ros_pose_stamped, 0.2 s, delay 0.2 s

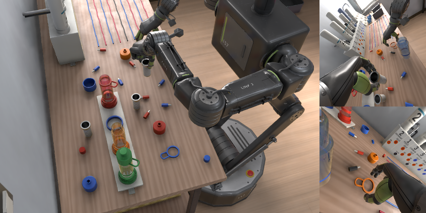R 244 -430 29, 0 1 -100, 98 -18 0, 60, tips 15 9 124, 24 84 125, 6 85 125, -10 40 66, -21 39 59. L 369 -170 196, 0 1 -100, -16 99 1, 31, tips 16 -24 124, 24 -71 125, 6 -69 125, -10 -41 57, -21 -41 52. Base. Camera 700 644 1120, -25 -53 -81, -90 43 0
right_pose: {position: {x: 0.2435, y: -0.4299, z: 0.0293}, orientation: {x: -0.767, y: -0.642, z: -0.004, w: 0.002}}
right_gripper: {position: 0.0600}
right_thumb: {thumb_x: 0.0150, thumb_y: 0.0092, thumb_z: 0.1244}
right_index: {index_x: 0.0239, index_y: 0.0839, index_z: 0.1254}
right_middle: {middle_x: 0.0064, middle_y: 0.0845, middle_z: 0.1254}
right_ring: {ring_x: -0.0095, ring_y: 0.0402, ring_z: 0.0657}
right_little: {little_x: -0.0215, little_y: 0.0391, little_z: 0.0593}
left_pose: {position: {x: 0.3688, y: -0.1703, z: 0.1960}, orientation: {x: 0.083, y: -0.997, z: -0.003, w: 0.000}}
left_gripper: {position: 0.0312}
left_thumb: {thumb_x: 0.0156, thumb_y: -0.0236, thumb_z: 0.1241}
left_index: {index_x: 0.0236, index_y: -0.0707, index_z: 0.1248}
left_middle: {middle_x: 0.0063, middle_y: -0.0689, middle_z: 0.1254}
left_ring: {ring_x: -0.0097, ring_y: -0.0412, ring_z: 0.0571}
left_little: {little_x: -0.0215, little_y: -0.0409, little_z: 0.0521}
base: {forward: 0.0000, left: 0.0000, turn_left: 0.000}

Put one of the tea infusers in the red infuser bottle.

right_pose: {position: {x: 0.2438, y: -0.4299, z: 0.0292}, orientation: {x: -0.767, y: -0.642, z: -0.004, w: 0.002}}
right_gripper: {position: 0.0605}
right_thumb: {thumb_x: 0.0144, thumb_y: 0.0097, thumb_z: 0.1244}
right_index: {index_x: 0.0239, index_y: 0.0845, index_z: 0.1255}
right_middle: {middle_x: 0.0063, middle_y: 0.0846, middle_z: 0.1255}
right_ring: {ring_x: -0.0096, ring_y: 0.0401, ring_z: 0.0658}
right_little: {little_x: -0.0215, little_y: 0.0391, little_z: 0.0599}
left_pose: {position: {x: 0.4554, y: -0.1796, z: 0.2329}, orientation: {x: 0.130, y: -0.991, z: -0.001, w: -0.001}}
left_gripper: {position: 0.0166}
left_thumb: {thumb_x: 0.0162, thumb_y: -0.0335, thumb_z: 0.1223}
left_index: {index_x: 0.0229, index_y: -0.0659, index_z: 0.1239}
left_middle: {middle_x: 0.0063, middle_y: -0.0631, middle_z: 0.1238}
left_ring: {ring_x: -0.0101, ring_y: -0.0436, ring_z: 0.0553}
left_little: {little_x: -0.0214, little_y: -0.0416, little_z: 0.0507}
base: {forward: 0.0000, left: 0.0001, turn_left: 0.000}
